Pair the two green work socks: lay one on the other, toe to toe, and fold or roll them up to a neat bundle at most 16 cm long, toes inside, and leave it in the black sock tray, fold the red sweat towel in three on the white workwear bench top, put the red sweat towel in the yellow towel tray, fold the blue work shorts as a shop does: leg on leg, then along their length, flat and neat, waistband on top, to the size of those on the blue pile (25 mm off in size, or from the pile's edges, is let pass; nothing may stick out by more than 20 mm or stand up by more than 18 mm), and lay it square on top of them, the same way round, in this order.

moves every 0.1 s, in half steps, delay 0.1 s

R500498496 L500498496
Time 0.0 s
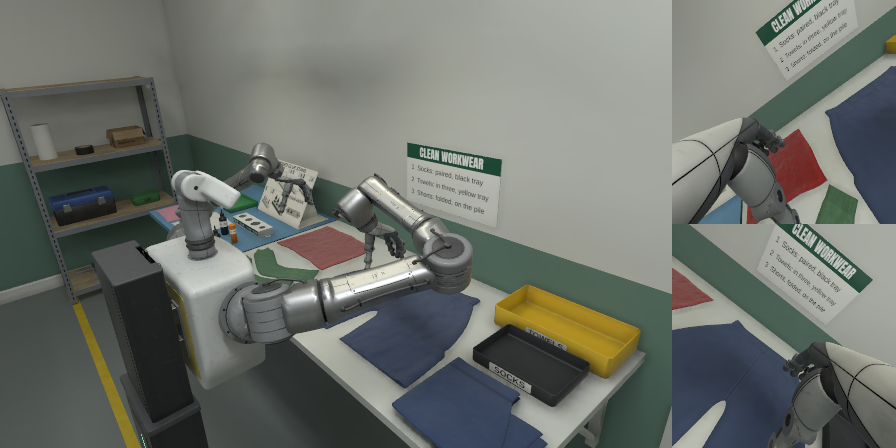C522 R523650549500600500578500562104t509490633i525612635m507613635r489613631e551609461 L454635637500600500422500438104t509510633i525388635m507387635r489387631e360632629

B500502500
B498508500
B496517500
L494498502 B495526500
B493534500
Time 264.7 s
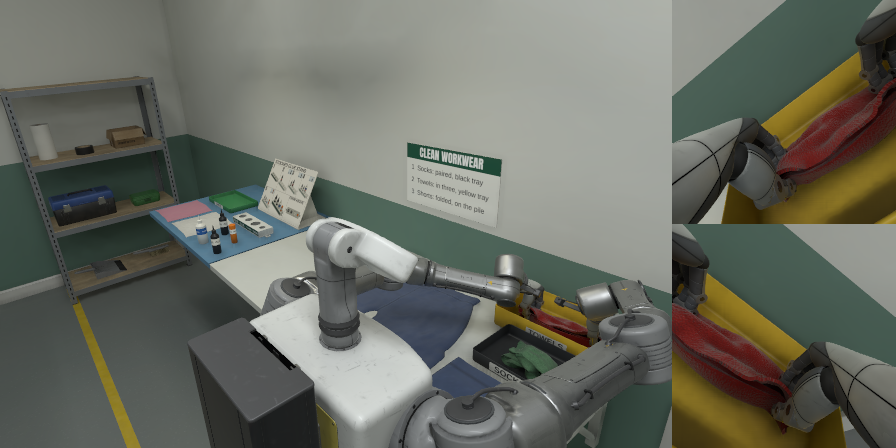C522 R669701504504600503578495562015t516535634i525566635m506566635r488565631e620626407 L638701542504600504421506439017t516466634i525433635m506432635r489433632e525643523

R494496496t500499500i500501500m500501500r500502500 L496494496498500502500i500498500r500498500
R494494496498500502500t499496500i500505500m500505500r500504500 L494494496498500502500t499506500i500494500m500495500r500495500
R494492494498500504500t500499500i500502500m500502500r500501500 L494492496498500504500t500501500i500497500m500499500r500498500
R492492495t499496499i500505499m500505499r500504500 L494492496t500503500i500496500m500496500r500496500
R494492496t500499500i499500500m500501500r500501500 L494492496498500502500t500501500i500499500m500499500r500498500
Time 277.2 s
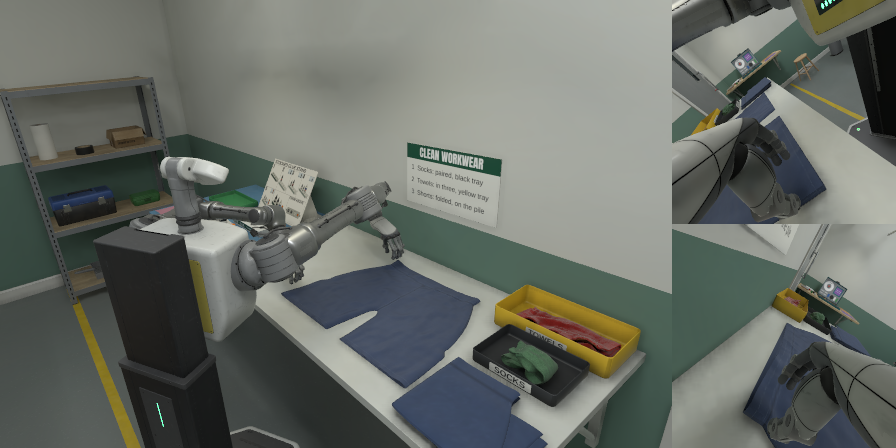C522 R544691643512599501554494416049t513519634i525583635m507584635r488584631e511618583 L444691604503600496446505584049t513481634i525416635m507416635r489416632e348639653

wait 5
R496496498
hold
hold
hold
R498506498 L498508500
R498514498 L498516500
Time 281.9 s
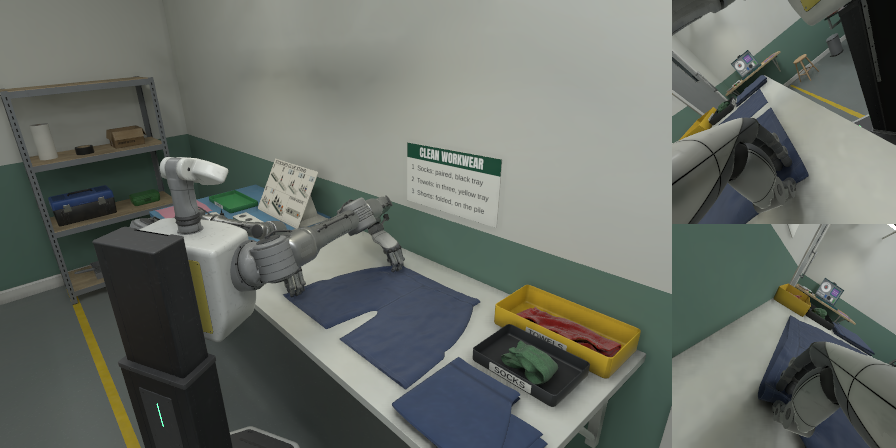C522 R545705642513599497553491416016t517540631i524568633m507574634r488572631e507629586 L445705603505600493446509584015t517460631i524431634m506427634r489428632e348650651

R500504494500500500500t499505499m500495500 L500506496498500498500t499495499i500505500m500504500r500504500
R500502494498500500500t499504499i500497500r500497500 L500506494498500498500t499495499i500504499m500504500r500504500
R500504496498500498500t499504499i500497500m499496500r500497500 Lt499496500i500504500m500504500
R500504496t499504499i500497500m499496500 L500506496498500500500t499497499i500504499m500504499r500503500
R500504496498500498500t499504499r500498500 L500506496t499497500m500504500r500503500
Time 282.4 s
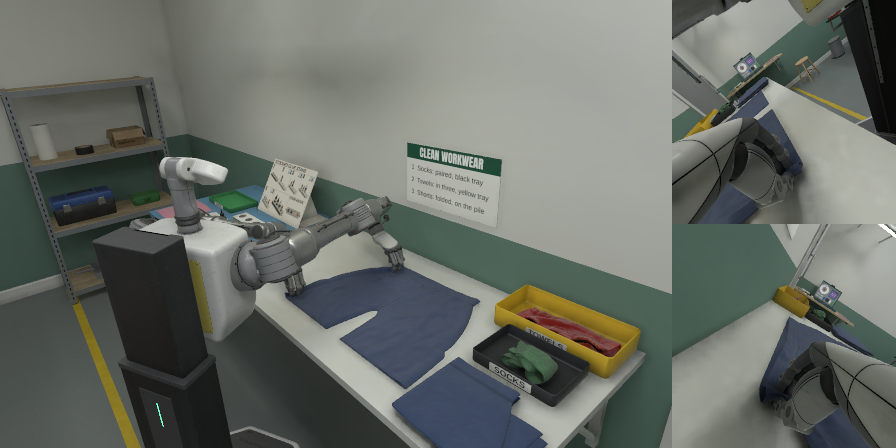C522 R545705641514599495553489416007t518544630i524564633m506569633r488567631e507629586 L445706602506599491446511583005t518454630i524436634m507431634r489433632e347651651

R500504494t499504499i500497499m500496500r500498500 L500506496498500498500t499497499i499504499
R500504494498500498500t499504499i500497499r500498500 L500506496498500498500t499497500
R500504494498500498500t499504499m500497500r500498500 L500506494496500498500t499496499i500504499m500504499r500502500
R500506494t499504499 L502504494t499496499i500505499
R502506494498500500500t499505499i499497500r500499500 L502504494498500500500t499496499
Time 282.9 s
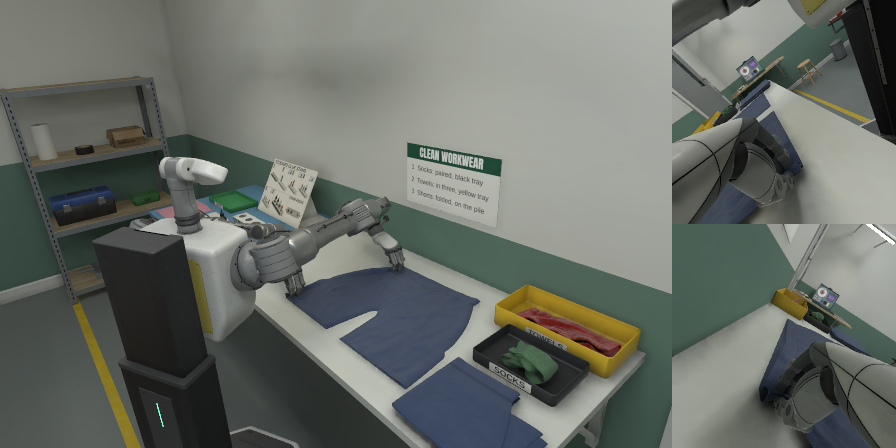C522 R546705640515599493553486416004t518544631i524563633m506566633r488564631e506630586 L446706601508599488446514583002t518454630i524436634m507435634r489436632e347653650

R502504494t499505499m500498501 L502506494t499496499m500503500r500501500
R502504494t499505498i499496499r500499500 L502506494t499495499i499506499
R503506492t500506498i500495499m500497500r500498500 L502504494t499495499r500501500
R503506492t500506498 L502506494t499494498i499506498r500502500
R503506492t500507498 L502506494t500493498i499507498m500503499
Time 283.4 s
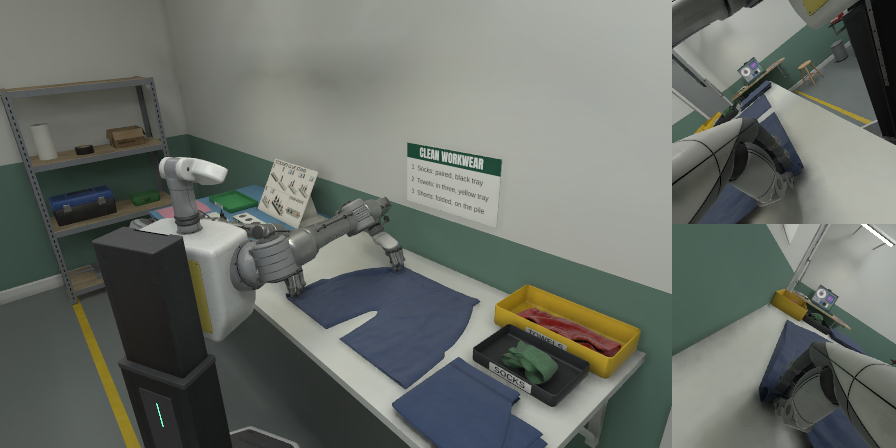C522 R546705639515599493553485416003t518544631i524562634m506564633r488562631e506630586 L447705600508599488446515583001t518454631i524437634m507436634r489438632e347653650

R502506494500500500500t500507498i499495498m500498500r500499500 Lt500493498
Rt500508498 Lt500493498
Rt500508498 Lt500493498r500501500
Rt500508498m500498500r500499500 Lt500493498
Rt500508497i500494498m500497500 Lt500493497i500508497
Rt500508497 Lt500493497m500503499r500501499
R500506496t500508497r500499500 Lt500493497
Rt500508497 Lt500493498
Rt500508497 Lt500492498
R500504496t500508497 L498502496t500492498
R500500496t500508497 L500498496t500493498
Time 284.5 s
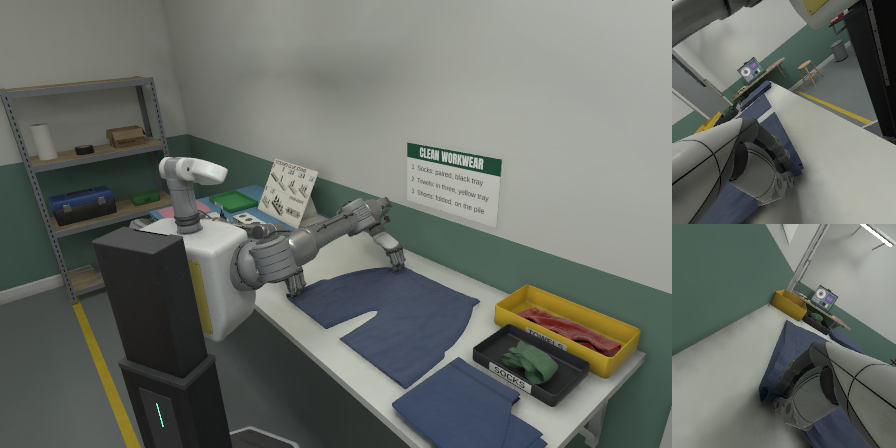C522 R546705639515599492553485416002t518544632i525562634m507563634r489561631e507629586 L447705600508599488446515583000t518453631i525437635m507438634r489440631e348653650

R502494496t500508497 L502486494t500492497
R502486494502498500500t500509497r500499500 L505472490t500492497r500501500
R503476492t500509497i499493498 L507458486t500492497i498508498
R503470490502498500500t500508497 L509452485502498502500t500492497
R503472490502498502500t500508497m500497499 L511448483t500492497m499503500
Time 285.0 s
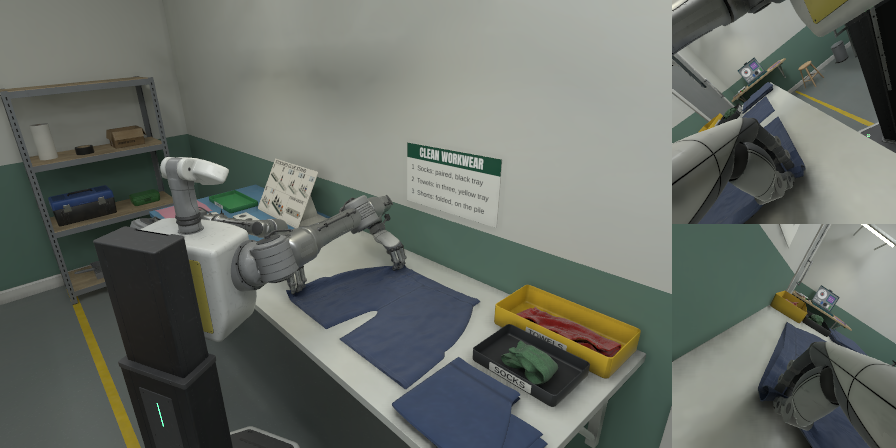C522 R547701638515599493554486417002t518545632i525562634m507563635r489560632e510625584 L448698598507599488446514583000t518454632i524438635m507438634r489441631e350649651

R505474490502498502500t500509497r500499500 L511448481t500491497i499508497
R503476492502498502500t500509497m499496499 L513450479502498500500t500491496m500503499r500501500
R503478490502498502500t500509497i499493498 L515452479502498502500t500490497i499509497m500503499
R503478490502498504500t500509497r500498500 L516452477502498502500t500490496
R505478490502498504500t500510497i499492498 L518452475504498502500t500490496m500503499
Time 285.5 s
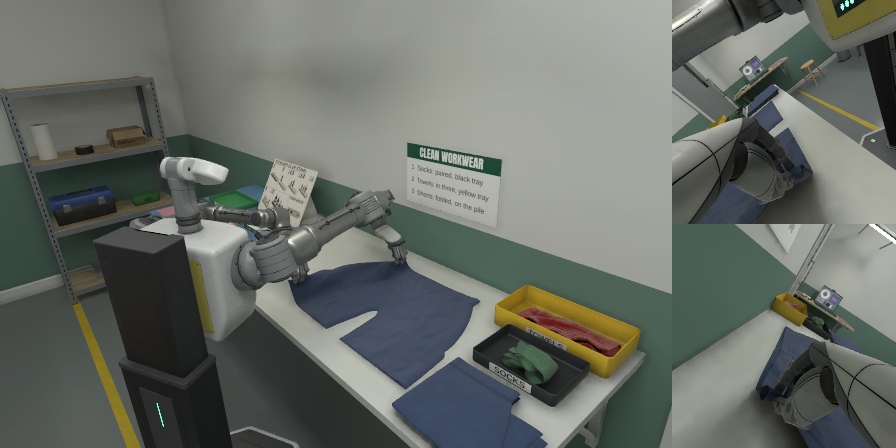C522 R548696636513599495556489418001t518545632i525561635m506562635r489560632e514619580 L452685593506599490444512582000t518454632i525438635m506439635r489442631e356641652

R503480492504498502500t500510496m500496498 L518452473504498502500t500490496m500504499r500501500
R503482490504498502500t500511496r500498499 L518454473504498502500t500490496
R503482490502498504500t500511496i498492497 L518454473t500489496e536464496
R505480490502498504500t500511496 L520456471504498502500t500489496i499509497
R505480490t500511496 L520456471t500489496r500501500
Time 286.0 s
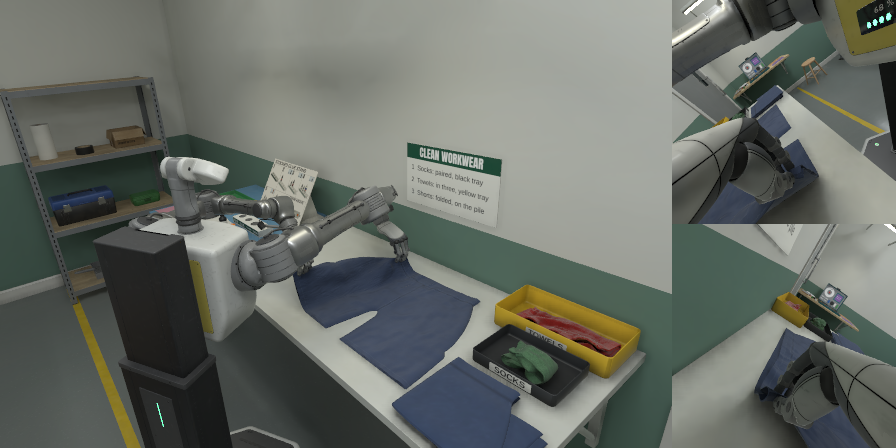C522 R550691635510599498558492419001t518545632i524561635m506562635r488558631e518615576 L458674587504600494443508582000t518454632i525438635m507439635r489443631e366631652

R505480488504498502500t500511496 L520458469502498502500t501489496m500504498
R505480488504498504500t500511496i499491497 L520458471502498500500t501489496i498509497
R505480488t500511496 L520460469504498500500t501489496
R503482488502498502500t500511496 L520460469504498502500t501488496
R503482488502496502500t501511496 L522462467504498502500t501488495i499510496
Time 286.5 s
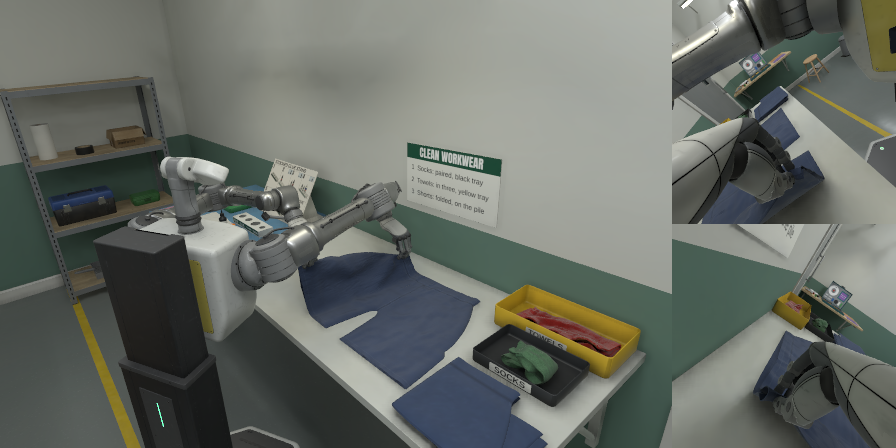C522 R551687632508600500559496419001t518545632i524561635m506562635r488558631e521611572 L463664579502600496441504581000t518454633i525439635m507440635r489444631e376623649

R505482486502496504500t501511496m500496499 L524462466t501488495r500501500
R505480486504498504500t501511496 L524464464502498502500t501488495
R505482488504498504500t501511496 L522466467502498502500t501488495
R505482490502498502500t501512496m500496498 L520470469504498500500t501488496
R503488492t501512496 L516476475t501488495m499504498
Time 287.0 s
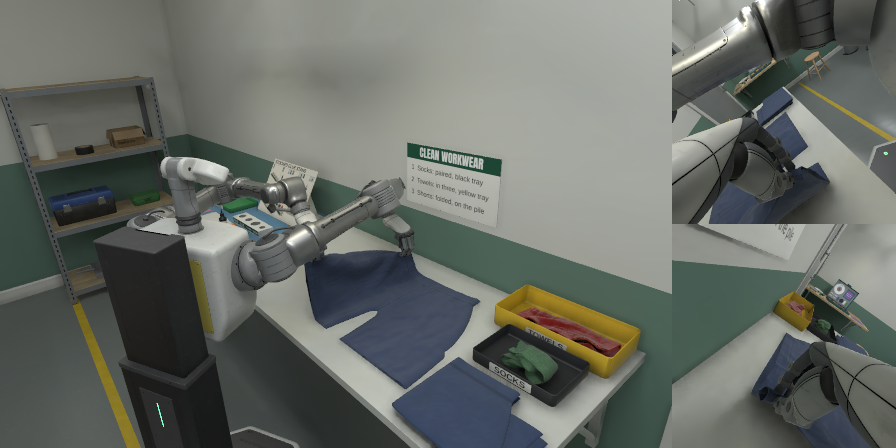C522 R553683629504600503561500421000t518544633i524561635m506561635r488558631e524607567 L470655571500600499440501580000t518454633i526439635m507440635r489444631e387615644

R500490494500498500500t501512496r500498500 L509482485502498500500t501488495
R498494496t501512495 L503490492t501488495
Rt501512495i499490496m500495498 Lt501488496
Rt501512495 Lt501488496
Rt501512495 Lt501488496
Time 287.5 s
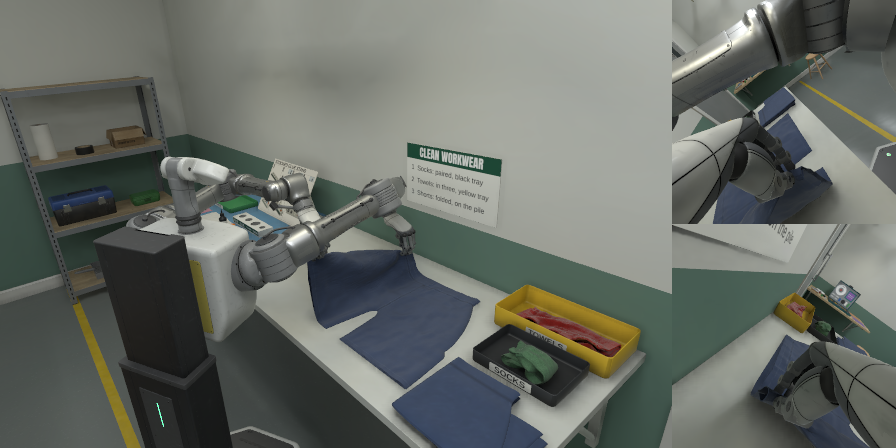C522 R554682629504600503562500422000t518545633i525561635m506561635r488557632e525607566 L472653569500600500439500579000t518454633i526439635m506440635r489444631e389613643

R498498498502500500500t501512496 Lt501488495
Rt501512496 Lt501488495m500504499
Rt501512496 Lt501488495
Rt501512496 Lt501488495
Rt501512495 Lt501488495m500504498
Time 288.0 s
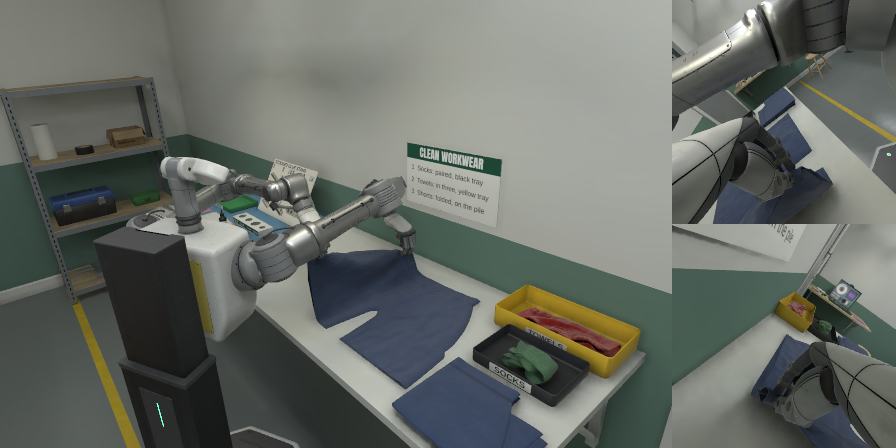C522 R554682629504600504562500422000t518545633i525561635m506561635r488557632e525606565 L472653569500600500439500579000t518454633i526439635m506440635r489444631e389613643

Rt501512495 L496498500t501488495
Rt501512495 Lt501488495
Rt501512496 Lt501488495
Rt501512496 Lt501488495
Rt501512496 Lt501488495
Rt501512495 Lt501488495
Rt501512495 Lt501488495
Rt501512495 Lt501488495
Rt501512496 Lt501487495
Rt501512496 Lt501487495
Rt501512496 Lt501488495 B497495500
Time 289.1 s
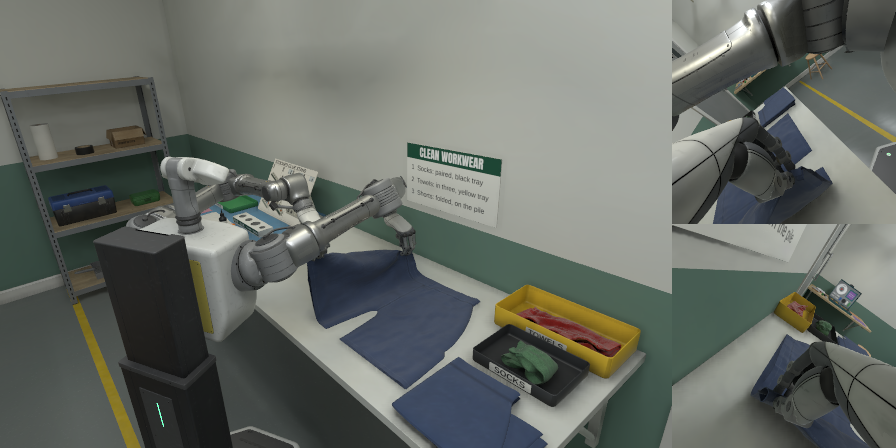C522 R554682629504600504562500422000t518545633i525561635m506561635r488557632e525606565 L472653569500600500439500579000t518454633i526439635m506441635r489444631e389613643

Rt501512495 Lt501488495 B492484500
Rt501512495 Lt501487495 B486471501
Rt501512495 L503498490t501487495 B480460501
Rt501512496 Lt501487495 B475451500
Rt501512496 Lt501488495 B472445500
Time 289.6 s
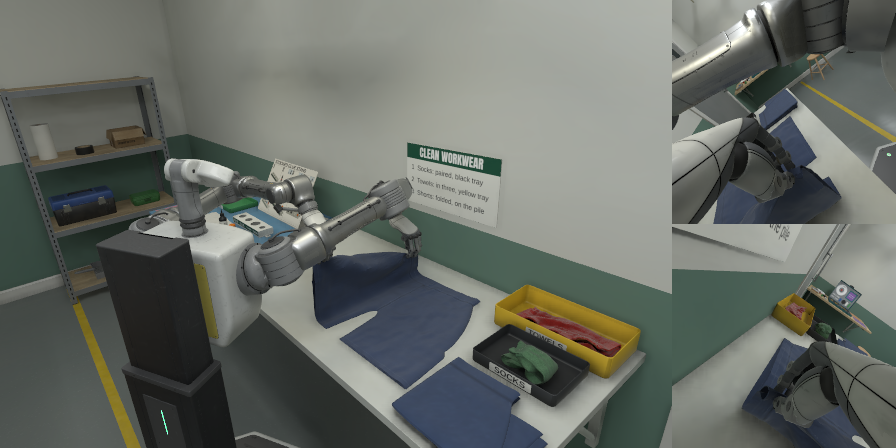C522 R562682618504600503562500422000t518545633i525561635m506561635r488557632e536606552 L480653558500600500439500579000t518454633i526440635m506441635r489445631e399612629

Rt501512496 Lt501488495 B471442501
Rt501512495 Lt501487495 B471442501
Rt501512495 Lt501487495 B473445501
Rt501512495 Lt501487495 B476451500
Rt501512496 Lt501488495 B480459500
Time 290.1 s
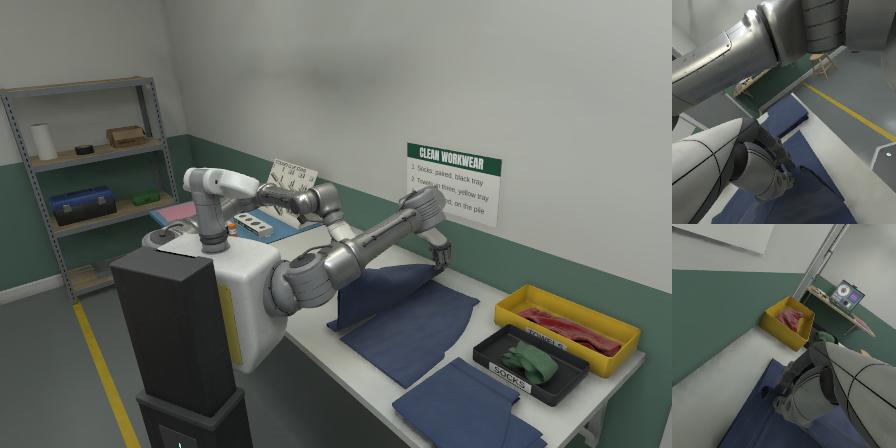C522 R582682593504600504562501422000t518545633i525561635m506561635r488557632e555606528 L500653533500600500439500579000t518454633i526440635m506441635r489445631e418613604

Rt501512496 Lt501488495 B485470500
Rt501512496 Lt501487495 B491483500
Rt501512495 Lt501487495
Rt501512495 Lt501487495
Rt501512495 Lt501488495
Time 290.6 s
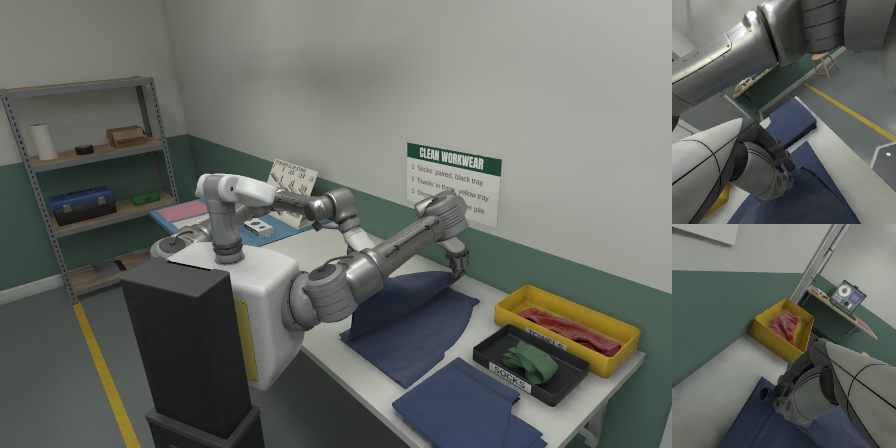C522 R589682583504600504562500422000t518545633i525561635m506561635r488557632e561607520 L507653523500600500439500579000t518454633i526440635m506441635r489445631e424613597

Rt501512496 Lt501488495
Rt501512496 Lt501487495
Rt501512496 Lt501487495
Rt501512495 Lt501487495
Rt501512495 Lt501488495
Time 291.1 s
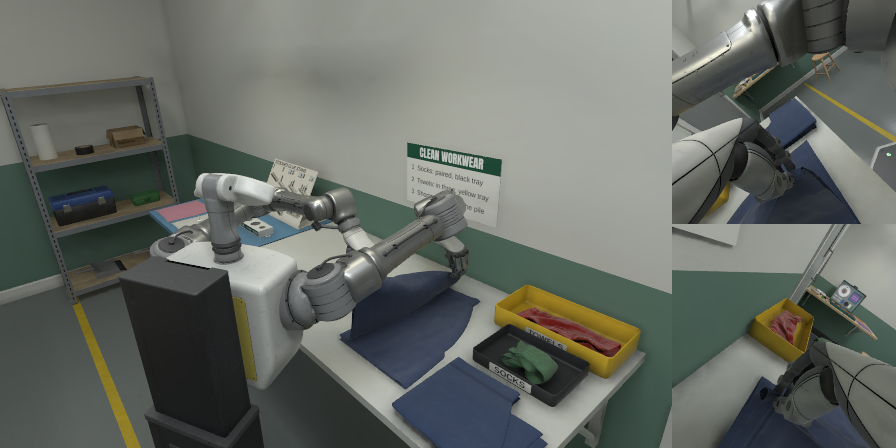C522 R590682583504600504562500422000t518545633i525561635m506561635r488557632e561606520 L508653523500600500439500579000t518454633i526440635m506441635r489445631e424613597

Rt501512495 Lt501487495
Rt501512496 Lt501487495
Rt501512496 Lt501487495
Rt501512496 Lt501487495
Rt501512495 Lt501488495
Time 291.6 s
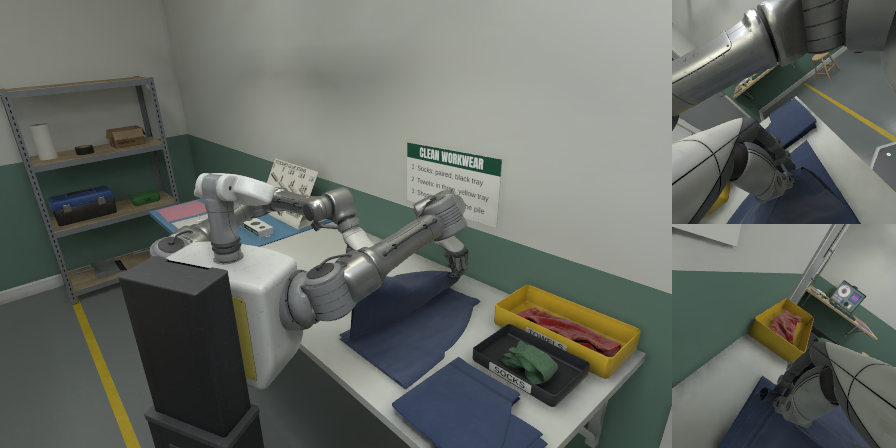C522 R589682583504600504562500422000t518545633i525561635m506561635r488557632e561606520 L507653524500600500439500579000t518454633i526440635m506441635r489445631e424613597

Rt501512495 Lt501488495
Rt501512495 Lt501487495
Rt501512496 Lt501487495
Rt501512496 Lt501487495
Rt501512496 L498500498t501488495
R498498498t501512495 L500502494t501488495
R498500496t501512495 L505506486t501487495
R501500492502498502500t501512495 L511514479502498500500t501487495
R503502490t501512496 L516520471t501487495
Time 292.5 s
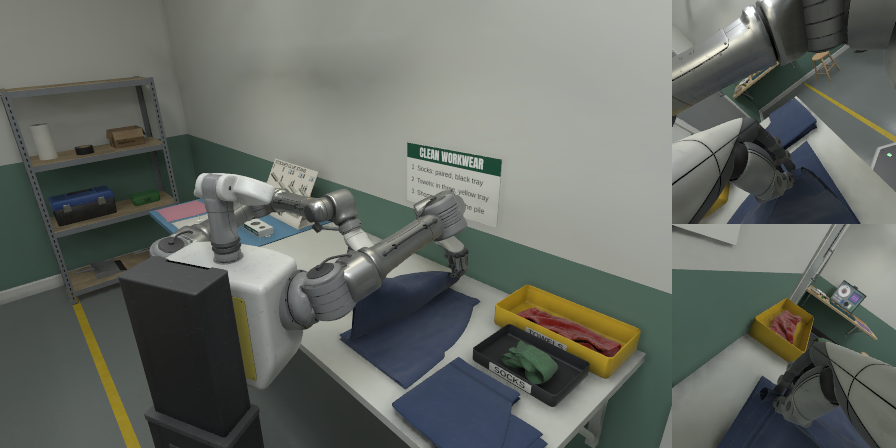C522 R589683583504600504563501422000t518545633i525561635m506561635r488557632e562606519 L509655521500600500439500579000t518454633i526440635m506441635r489445631e427613596

R505504488504498502500t501512496 L520526463502496500500t501487495
R503506488504498502500t501512496 L523530461t501487495
R503506488504498502500t501512495 L523532461502496500500t501487495
R503506490502498502500t501512495 L520532463t501488495
R503506490502498502500t501512495 L520534463502498500500t501488495
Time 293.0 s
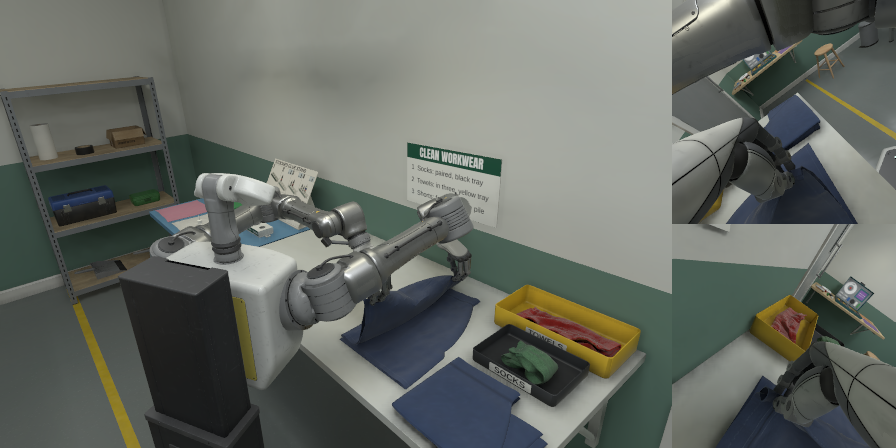C522 R591685580501600507564504423000t518545633i525561635m506561635r488557632e564607515 L515663512499600502436498577000t518454633i526440635m506441635r489445631e436616590

R503506490504498502500t501512495 L520534465502498500500t501487495
R505508488504498502500t501512496 L520534465502496500500t501487495
R505508488t501513496 L518536465t501487495
R505510488502498504500t501513495 L518536465500498500500t501488495
R503512490t501512495 L520536467502498500500t501487495
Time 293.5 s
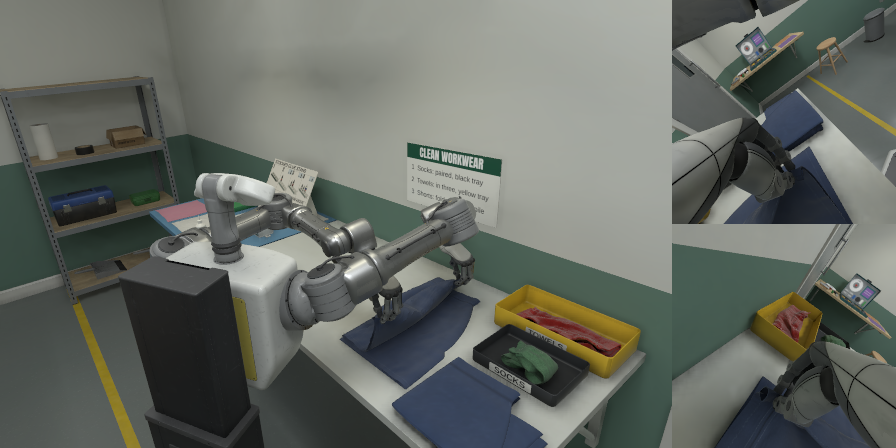C522 R593688578499600509565508425000t518545633i525561635m506561635r488557632e567607512 L521672504497600503435496576000t518454633i526440635m506441635r489445631e445621584

R505512490504500504500t501512495r500499500 L520538465502498500500t501487495
R505510490t501513495 L520540465502498500500t501487495
R505512490504500504500t501513495 L518542467502498500500t501487495
R503514490502498504500t501513495 L516540471502498500500t501487495
R503514490502498504500t501513495 L514542473t501487495e524514473
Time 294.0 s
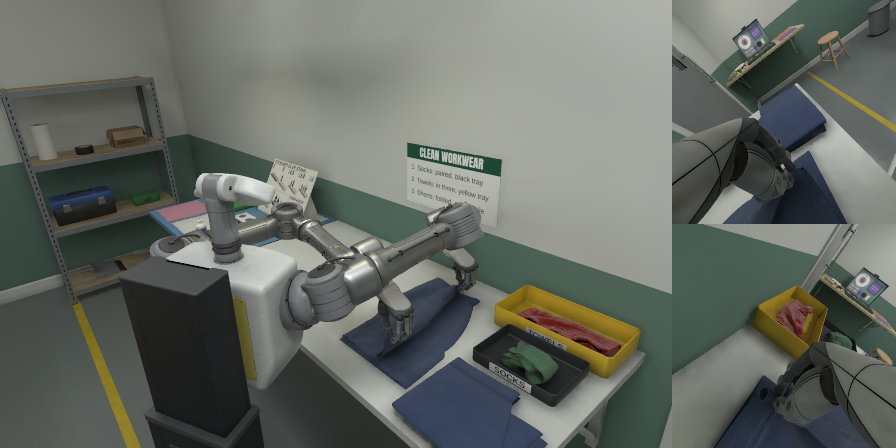C522 R594692576495599511565512425000t518545633i525561635m506561635r488557632e569609509 L527683496496600505433494574000t518454633i526440635m506441635r489445631e452626576

R505514490504498502500t501513495 L512544473500498500500t501488495e526498472
R505516490504498502500t501513495 L512546477502496500500t501488495e526484472
R503518490504498502500t501513495 L509544479t501487495e524482473
R501516492504498504500t501513495 L507540482502498502500t501487495e522482473
R500514494t501513495 L503534486t501487495e518484477
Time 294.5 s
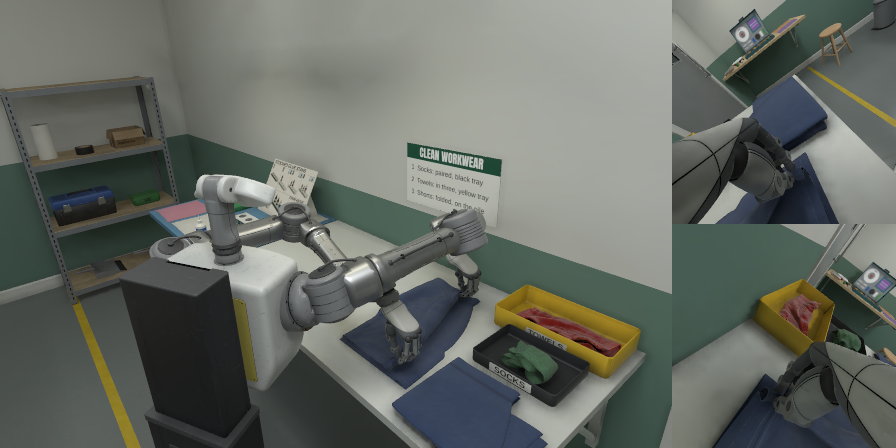C522 R595697574492599514566516427000t518545633i525561635m506561635r488557632e571612506 L530695490494600506432492573000t518454633i526440635m506441635r489445631e458623569

R500510494502498502500t501513495 L503524492500498500500t501487495e513486481
Rt501513495 L498514496t501487495e507490490
R498500498t501513495 Lt501487495e502490496
Rt501513495 Lt501487495
Rt501513495 Lt501487495
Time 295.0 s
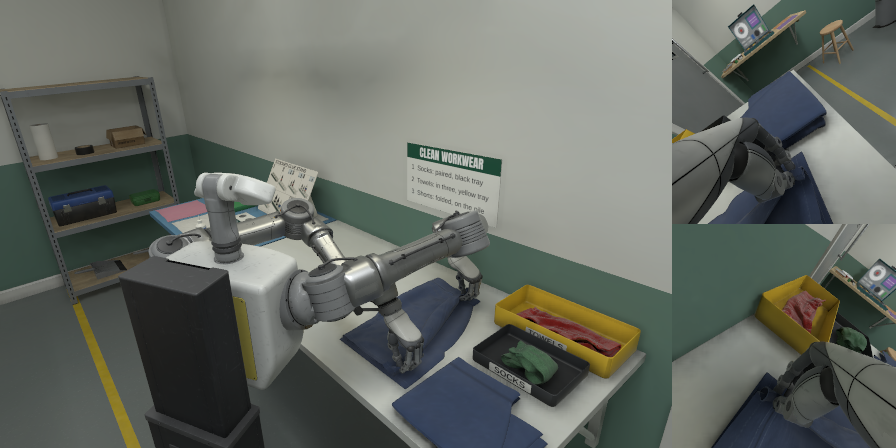C522 R596699574491598515567517428000t518545633i525561635m506561635r488557632e571612505 L531699489494600506432492572000t518454633i526440635m506441635r489445631e460620567

Rt501513495 Lt501487495
Rt501513495 L498498498t501487495
Rt501513495 Lt501487495
Rt501513495 Lt501487495
Rt501513495 Lt501487495
R498498498t501511496i498491497 L498500498t501490496i498508497
R500500496498500498500t500504499i499495499m500498499r500502499 L500502496t500496499i498504499m500501500r500497500
R502500494t499495501i500501500m500502500r500507499 L501502492t499506501i499498500m500496500r500492500
R503500492498500496500t499495501m500501500r500505499 L501500492m500498500r500494500
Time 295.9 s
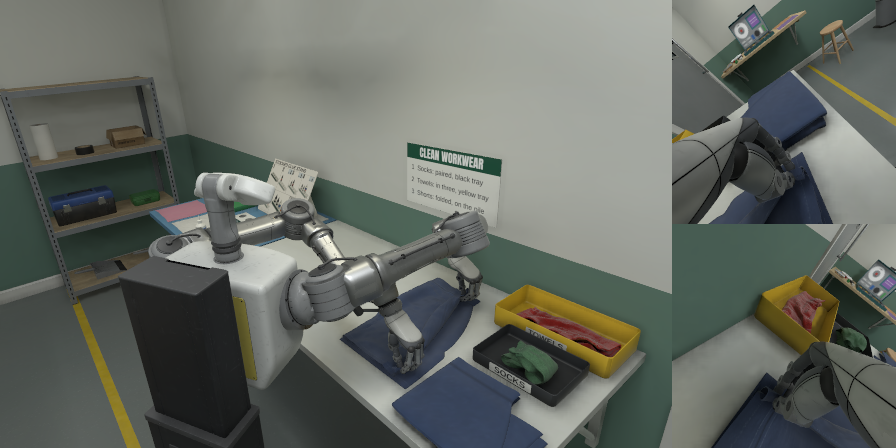C522 R596699573491599514567516427002t517543633i525561636m506561635r488560631e571612506 L531699488494600506432492572000t518456633i525439635m506440635r489441631e460620566

R503498492498500496500t499492501i500504500m500504500r500507500 L501500492t498509501i500496500m501495500r500493500
R500498494m500502500r500503500 L500500494500498498500t499505501m500498501r500497500
R500498494496502498500t499496500i500503500m500503500r500503500 L500500494t499505501i500496501m500496501r500496500
R500500494i500502500m500502500r500502500 L501500492498500498500
R500498494498500498500t500498500i500503500m500503500r500503500 L503500492t500503500i500497500m500496500r500496500
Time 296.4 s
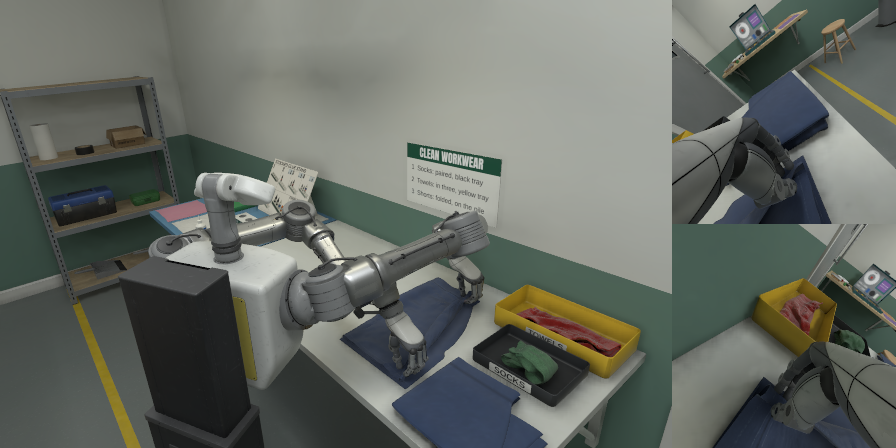C522 R597700572494599512567513427014t516535634i525566635m506566635r488566631e571612506 L532700487495600506431492572015t516465635i525434636m506434636r489434631e461621565

R500496494498500496500t500498500i500503500m500503500 L503498492i500497500
R502496494496500496500t499497500i500503500m500503500r500503500 L500498494i500498500
R500496494 L500496494
R501496492498500498500t499497500i500503500m500503500r500503500 L500498494498500498500t500503500i500498500m500498500r500498500
R501496492498500498500 L503496492
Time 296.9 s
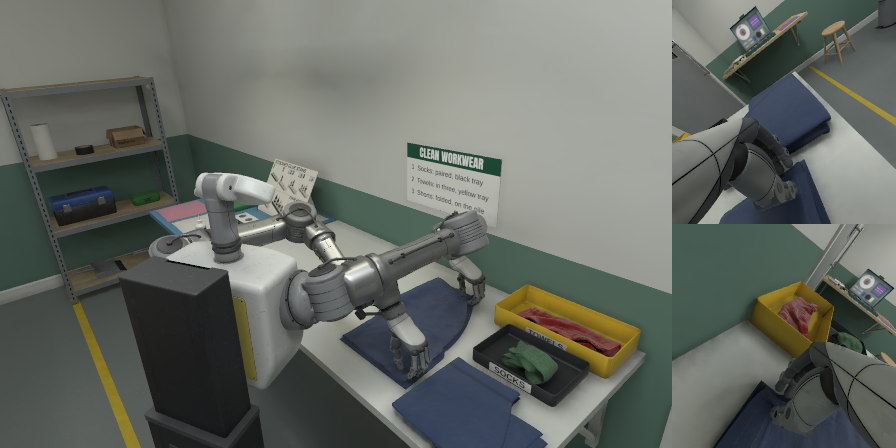C522 R598699570496599510567510426022t515532634i525570635m506570635r488570631e571612506 L533699485496600505431494572020t516467634i525431636m506431635r489431631e462622564

R503496492496500496500t499497500i500503500m500503500r500503500 Li500498500m500497500r500498500
R500496494t499494500i500505500m500506500r500506500 L500496494t499505500i500495500m500495500r500495500
R498496496498500498500t499494500i500506500 L500496494t499506500i500493500m500493500r500493500
R498496498i500504500m500504500
R498496498
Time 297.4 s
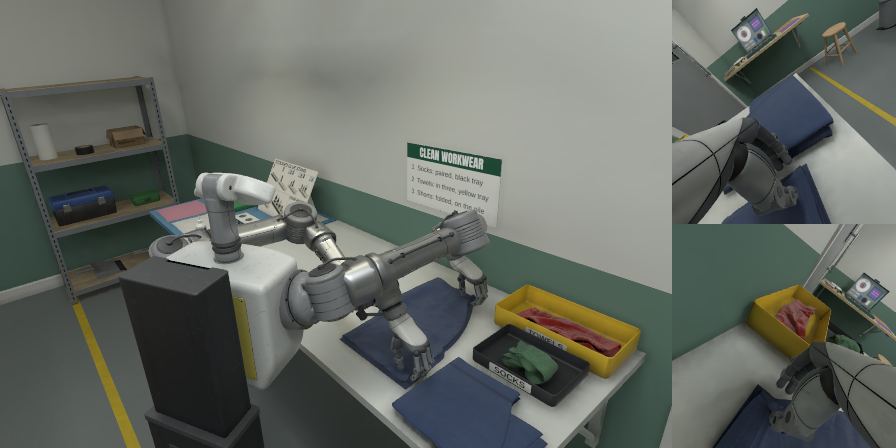C522 R599699569498600508567507426035t514525634i525577635m506576635r488577631e571612506 L534699484496600504431494572035t514474635i525424636m506424635r489423631e462622563

hold
Lt500499500i500502500m500502500r500501500
R496492500498498500500t500499500i500501500m500501500r500501500 L496494500t500502500i500499500m500499500r500499500
R496484500t500501500i500499500m500499500r501500500 L496486500498498498500t500499500i500501500m500501500r500501500e498484502
R492470503496496498500t500497500i500503500m500503500r500503500 L496472502t500503500i500497500m500497500r500498500e496462504
R490456505494492498500t500499500i500501500m501500500r500501500 L496458506498496498500t500501500i500499500m500498500e494446504
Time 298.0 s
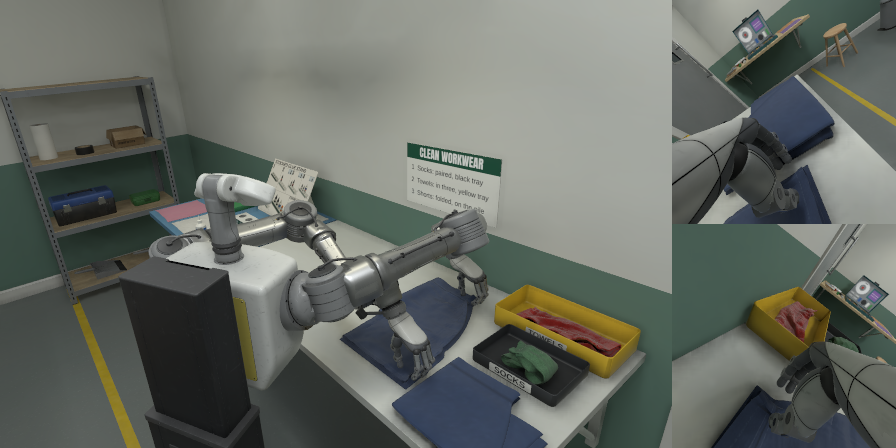C522 R599697569498600506568506427037t514524634i525577635m506577635r489578631e571611506 L534697484497600503430495572036t514475634i525423636m506423636r489422631e462618564

R486448507494488498500t499496500i500504500m500504500r500503500 L493450510496492498500t500503500i500497500m500497500r500497500e490442507
R481452509496484498500t500499500i500501500m500501500r500501500 L489454513496490498500t500501500i500499500m500499500r500499500e485448511
R479454513496482498500t499497500i500503500m500503500r500503500 L489456521498488498500t500503500i500498500m500498500r500498500e481460519
R477458515496480498500t500499500i500501500r500501500 L488460527498484498500t500501500m500499500r500499500e478470523
R473462514498478500500t499497500i500503500m500503500r500503500 L486464533498482498500t500503500i500498500m500498500r500498500e472480532
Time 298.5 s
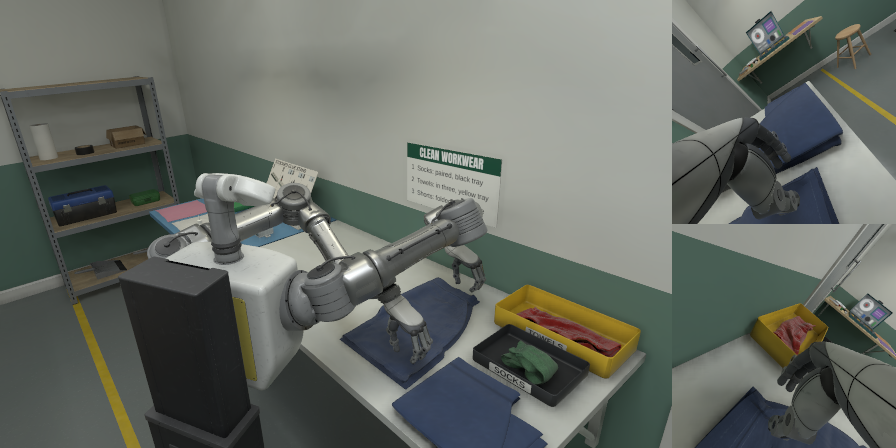C522 R595685572500600502578502438044t514521634i525581635m507581635r489581631e569603507 L532685489499600501424498565043t514479634i525420636m506419636r489419631e458606567

R471464516498476500500t500499500i500501500 L483464541500480498500t500501500e470484534
R471466518498474498500t500497500i500503500m500503500r500503500 L481466547500478500500t500502500i500498500m500498500r500498500
R467468518498472498500t500499500i500501500m500501500r500501500 L479470553500476500500t500500499i500499500
R467470520500468500500t499497500i500503500m500502500r500503500 L476474561500472500500t500503500i500498500m500498500r500498500
R465474522500466500500t500499500i500501500r500501500 L474476566500470500500t500501500i500499500r500499500
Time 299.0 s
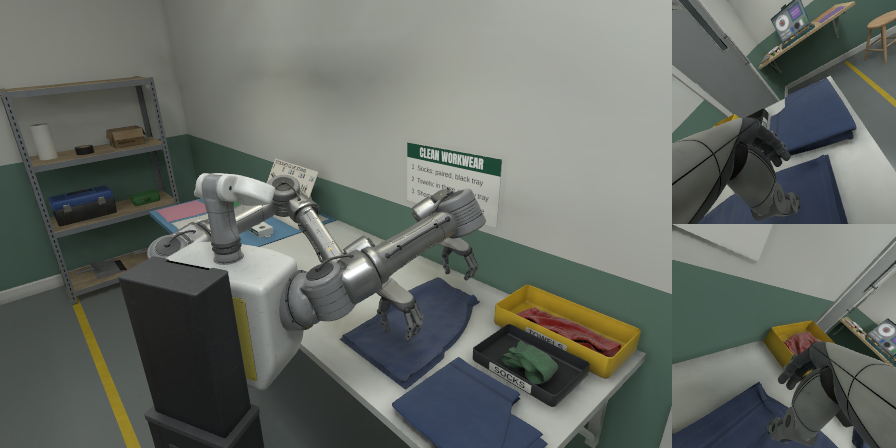C522 R588677577500600501591500458050t513518634i525584635m507584635r489584631e568597505 L528677502500600500412500547047t514480634i525418636m506417636r489417631e448603578

R461478521498466500500t499497500i500503500m500503500r500503500 L471480572500468500500t499503500i500497500m500498500r500497500
R458482523498464500500t500500499i500501500m500501500r500501500 L469484578500466500500t500499500i500499500r500499500
R458486523500464500500t499497500i500503500m500502500r500503500 L469488578500466500500t500503500i500497500m500498500r500497500
R463490522502466500500t500499500i500501500r500501500 L471490572500468500500t500501500i500499500r500499500
R471492516500474500500t499496500i500503500m500503500r500503500 L478494559502474500500t499504500i500497500m500498500r500497500
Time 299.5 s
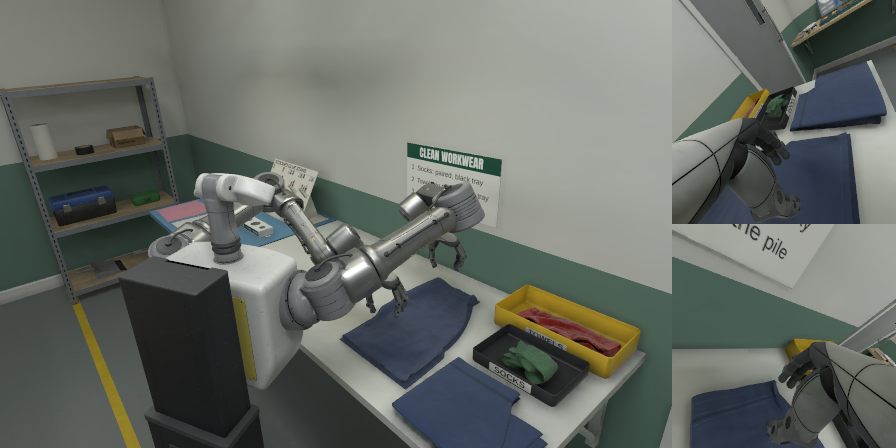C522 R578673583500600500599500489056t513515634i525587635m507587635r488588631e567594505 L521674521500600499402500520053t513483634i525414636m506414636r489414631e435604589

R479496509500482500500t499494500i500506500m500506500r500506500 L485498539502482500500t499506500i500495500m500495500r500495500
R488498505500490500500t499493500i500507500m500507500r500507500 L491500521t499509500i500492500m500492500r500492500
L494498506500496500500
L496498500r500496500
hold
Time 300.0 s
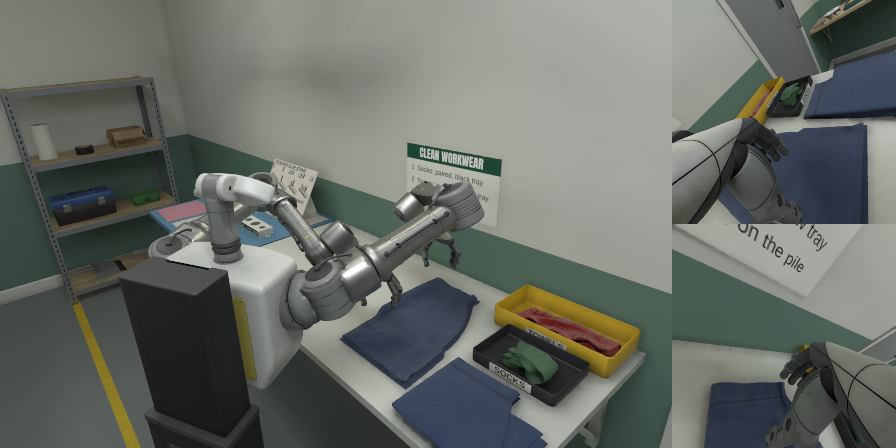C522 R576673585500600500600500497070t512508634i525594635m507595635r488595631e567593505 L519673527500600500401500511070t512492634i525406636m507406636r489406631e431605592

hold
B497500497
B488500488
B475500476
B462500463
B451500453
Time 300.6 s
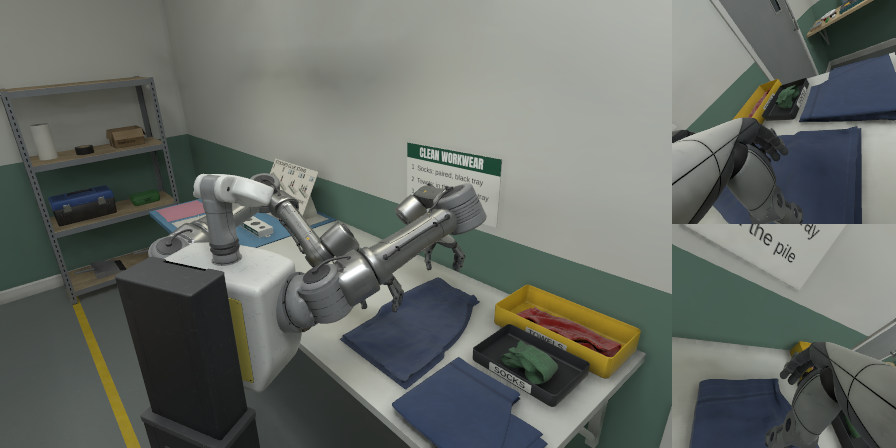C522 R578674573500600499600500493070t512508634i525594635m507595635r488595631e565593488 L519674518500600499401500515070t512492634i525406636m507406636r489405631e435604583

B442501444
B436502439
R496498502 B433502435
B432502434
B433502435
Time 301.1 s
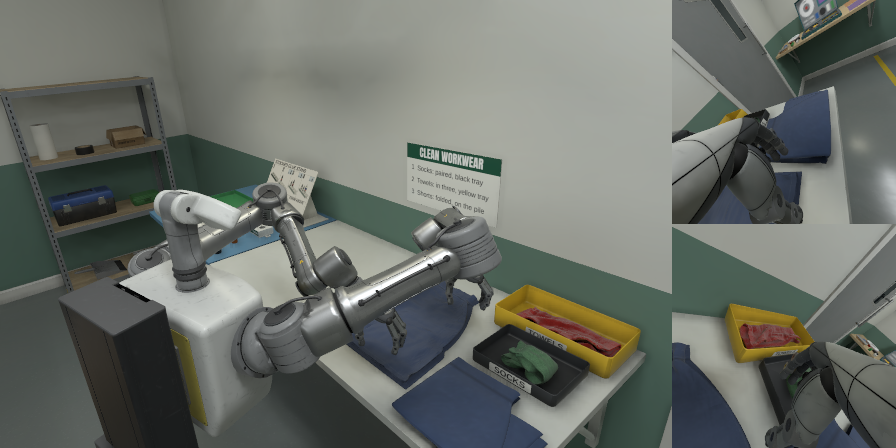C522 R581673510500600500596500472070t512508634i525594635m507595635r488595631e550593429 L512673468500600500407500536070t512492634i525406636m507406636r489405631e444604550

B438502439
B445501446
B454501455
B465500466
B477500478
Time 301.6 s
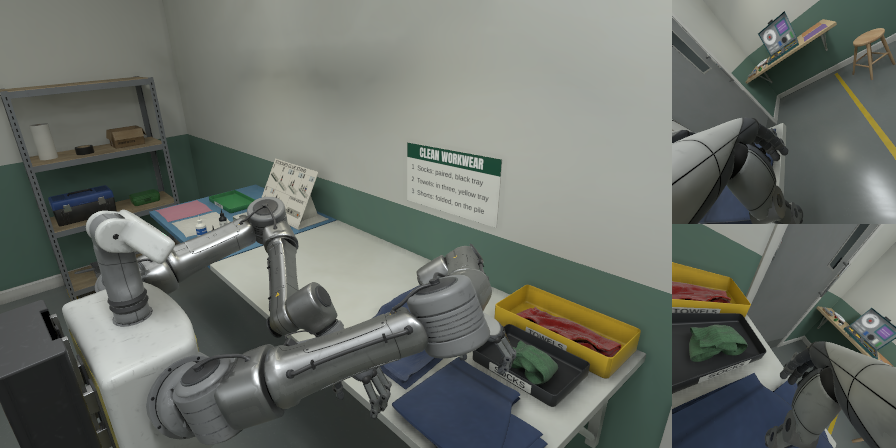C522 R572673454500600500589500454070t512508634i525594635m507595635r488595631e529593384 L496673426500600500415500553070t512492634i525406636m507406636r489405631e446605522

B490500490
hold
hold
hold
hold
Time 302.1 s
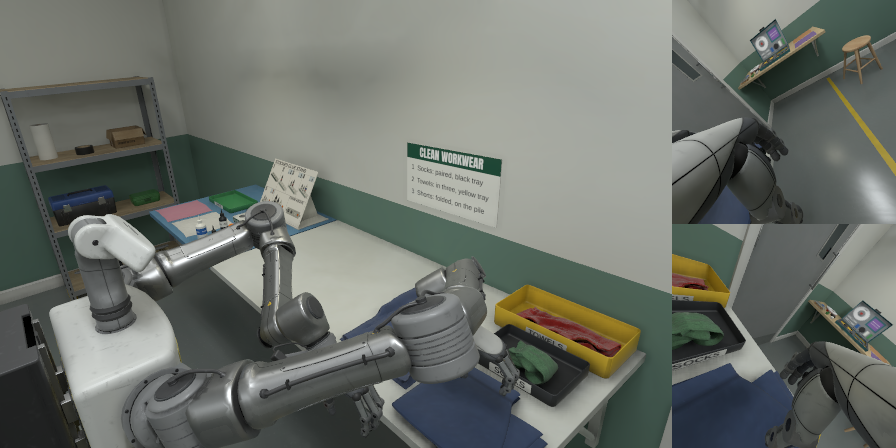C522 R571674447500600499588500452070t512508634i525594635m507595635r488595631e526593380 L495674422500600499417500555070t512492634i525406636m507406636r489405631e446605519

hold
hold
hold
hold
hold
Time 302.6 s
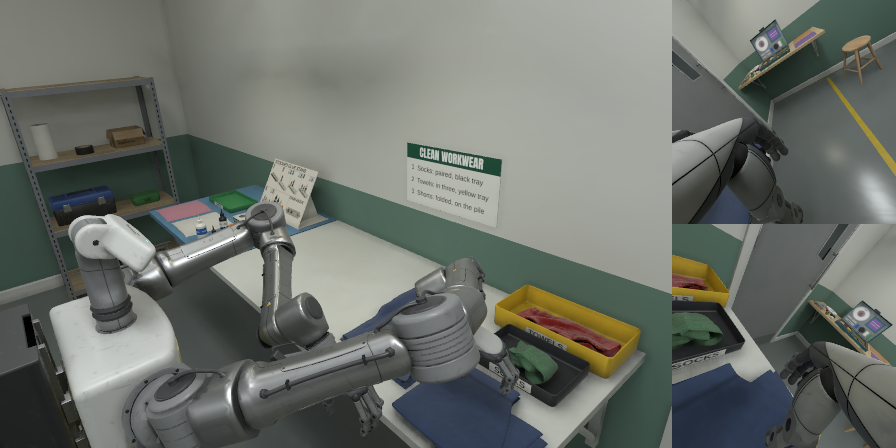C522 R571673446500600500588500452070t512508634i525594635m507595635r488595631e526593380 L494673421500600500417500555070t512492634i525406636m507406636r489405631e446605519

hold
R498496504500498500500 L495498510500498500500
R497498510500496500500 L497498522500494500500
R497498522500492500500 L499498544500490500500
R498498530500488500500 L500498562500486500500
